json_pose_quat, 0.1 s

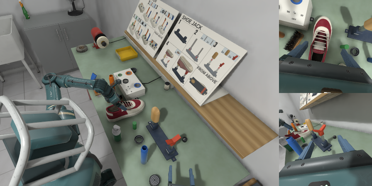R 476 -152 961, 56 82 -13, 82 -57 0, 78. L 389 349 951, 48 0 -88, 1 -100 1, 110. Base. Camera 188 -309 1749, 31 62 -72, 90 -44 0
{"right": {"position": [0.476, -0.152, 0.961], "rotation": [0.308, -0.666, -0.348, -0.583], "gripper": 0.078}, "left": {"position": [0.389, 0.349, 0.951], "rotation": [0.002, 0.969, 0.007, 0.248], "gripper": 0.110}, "base": [0.000, 0.000, 0.000]}

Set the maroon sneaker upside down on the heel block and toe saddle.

{"left": {"position": [0.371, 0.361, 0.959], "rotation": [-0.002, 0.979, 0.006, 0.203]}}
